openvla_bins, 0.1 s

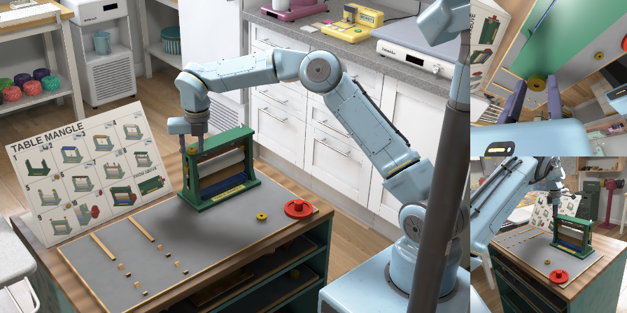R -98 -24 1574, 2 85 53, 100 -4 3, 36. Base. Camera 1005, -2 -85 -52

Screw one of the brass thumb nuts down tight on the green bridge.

127 128 128 128 120 123 128 128 128 128
